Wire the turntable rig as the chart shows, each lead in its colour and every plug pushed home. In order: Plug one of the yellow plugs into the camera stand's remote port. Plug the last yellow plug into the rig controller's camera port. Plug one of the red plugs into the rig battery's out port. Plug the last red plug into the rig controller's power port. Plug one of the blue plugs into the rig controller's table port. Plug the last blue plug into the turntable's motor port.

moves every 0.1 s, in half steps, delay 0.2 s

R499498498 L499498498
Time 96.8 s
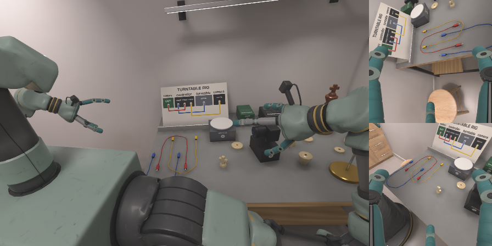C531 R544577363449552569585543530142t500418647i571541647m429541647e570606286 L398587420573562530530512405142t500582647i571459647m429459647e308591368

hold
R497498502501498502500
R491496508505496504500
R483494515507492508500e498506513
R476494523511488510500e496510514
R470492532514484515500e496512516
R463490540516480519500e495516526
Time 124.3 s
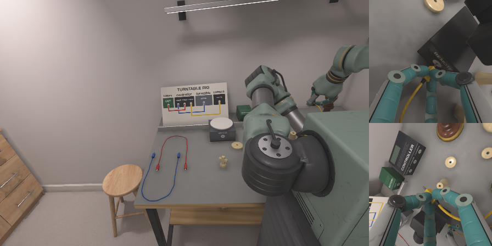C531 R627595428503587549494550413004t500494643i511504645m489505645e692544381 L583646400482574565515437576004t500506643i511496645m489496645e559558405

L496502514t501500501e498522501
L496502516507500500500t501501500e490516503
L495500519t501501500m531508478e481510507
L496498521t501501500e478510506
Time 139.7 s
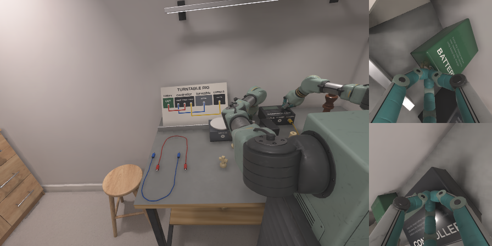C531 R638636500488579560515561422000t500494647i505502646m495503646e664583398 L581643500503578562504437578000t500502645i505494647m495494648e538592406

L438430418495450499500t500505501i504498500m496498500e435484503
L418432411494438497500t500507500i506496500m494497500
L404438410491430496500t500503500i503498500m497498500
L394446414490424494500t500506500i505497500m495497500
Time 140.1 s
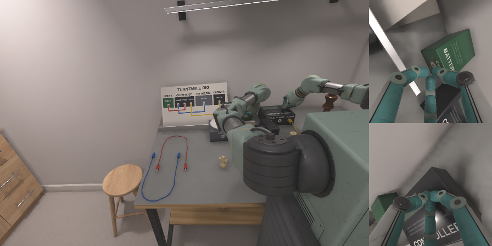C531 R638636501488579560515561422000t500494647i505502646m494503646e664583398 L576635491495579562491438578009t500513647i511494646m489494647e528592406

L390452418490422494500
L387460422492420493500t500505500i505498500m495497500
L388468427492418493500i504498500
L386476432494418494500t500503500
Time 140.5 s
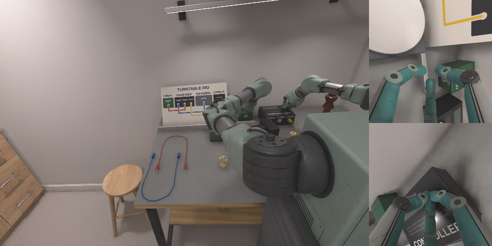C531 R638636501488579560515561422000t500494647i505502646m495503646e664583398 L563628479478581554465442573018t500517647i514491646m485492646e519589406

L388480436494416494500
L388488438497416495500t500501500
L389492440497416495500
L388500443498416497500
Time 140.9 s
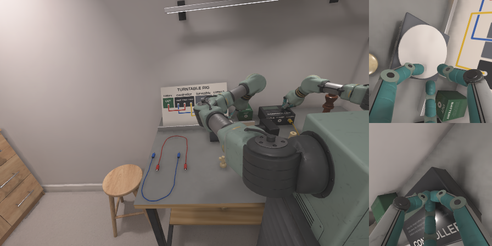C531 R638636501488579560515561422000t500494647i505502646m495503646e664583398 L544623467460584537432446550027t500522647i519489646m481489647e510583405

L387504445499416498500
L389510449502416499500
L388514452502416499500
L388518452503416501500
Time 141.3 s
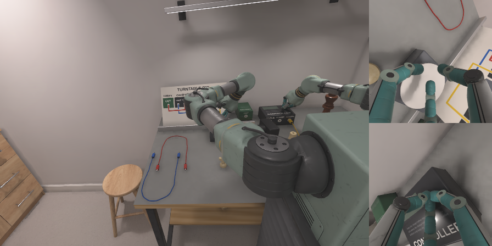C531 R638636501488579560515561422000t500494647i505502646m495503646e664583398 L529623458452585520417448522028t500522647i519489646m481489647e501573404

L388520452501418502500
L388522452502418503500
L387522453500418504500
L386526451500418504500
